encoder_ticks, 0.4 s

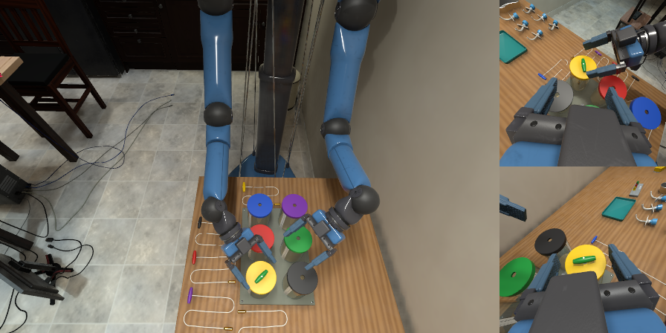R joints -10 39 45 55 -45 -67, 766 39 1005, 55 68 -47, 78 -63 -1, 94. L joints 7 27 81 43 -79 -55, 700 143 1061, 50 -61 -61, -78 -63 0, 94. Torso joints 773. Camera 916 27 1748, -57 -8 -82, -16 99 1
1932,2497,2558,2672,1539,1284,94,2129,2360,2974,2539,1154,1418,94,773

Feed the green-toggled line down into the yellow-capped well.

1964,2408,2842,2571,1388,1449,94,2130,2361,2971,2539,1154,1417,94,773
